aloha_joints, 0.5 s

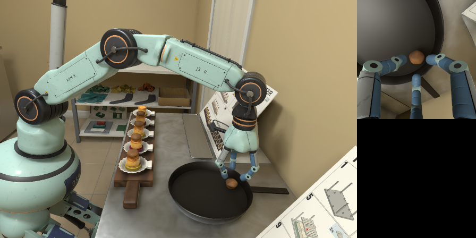R joints 19 40 56 4 74 -41, 584 -199 58, 0 0 -100, 93 37 0, 41, tips 0 -29 147, 25 14 147, -25 14 146. Torso joints 172. Base. Camera 385 -740 466, 5 91 -42, 100 -2 7
[0.329, 0.691, 0.980, 0.065, 1.291, -0.719, 0.29, 0.000, -0.029, 0.147, 0.025, 0.014, 0.147, -0.025, 0.014, 0.146, 0.172, 0.000, 0.000, 0.000]

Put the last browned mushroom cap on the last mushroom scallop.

[0.325, 0.703, 1.031, 0.064, 1.224, -0.720, 0.29, 0.000, -0.029, 0.147, 0.025, 0.014, 0.147, -0.024, 0.013, 0.146, 0.172, 0.000, 0.000, 0.000]
